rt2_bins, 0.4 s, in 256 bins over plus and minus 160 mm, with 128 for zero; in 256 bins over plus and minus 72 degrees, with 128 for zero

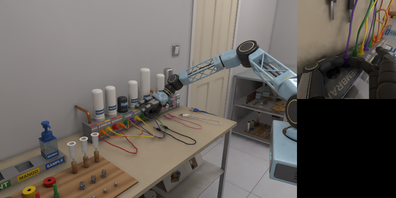R 859 -189 850, 41 61 -67, 17 68 72, 7, tips 0 -18 158, 30 95 176, 0 12 160, -30 94 176. Base. Camera 244 987 1415, 43 -84 -33, -89 -46 0

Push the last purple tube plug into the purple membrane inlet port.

0 127 128 127 128 128 128 238 128 110 139 128 128 128 128 154 147 128 128 128 128 128 128
